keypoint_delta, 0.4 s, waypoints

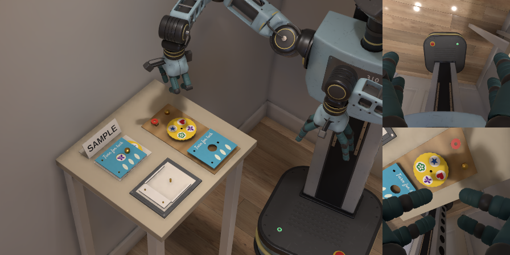R -23 1337 1325, 1 100 0, -42 0 91, 26, tips 19 -21 108, 19 21 108, -19 21 108, -19 -21 108. L 381 1292 1085, 0 100 0, -88 0 47, 112, tips 19 66 131, 19 -66 131, -19 -66 131, -19 66 131. Base. Camera 1496, 1 75 66, 100 -2 0

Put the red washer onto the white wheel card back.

R460568508530501532469501467t500499502i500502501m500502501r500498501 L500500500
